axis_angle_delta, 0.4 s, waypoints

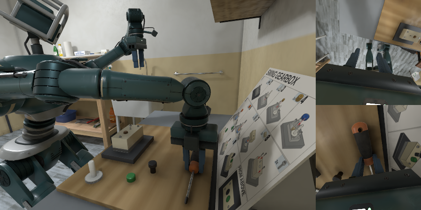R 648 -195 878, 1 5 -100, 98 -18 0, 26. L 398 174 1146, 0 0 -100, -16 -99 0, 50. Base. Camera 641 -580 1159, -20 94 -26, 98 20 -6

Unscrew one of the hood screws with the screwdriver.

right position: -0.1 0.0 2.0; rotation: 0.89 -0.46 0.04 0.7; gripper: 0.0
left position: 0.0 0.0 0.0
base: 0.0 0.0 0.0
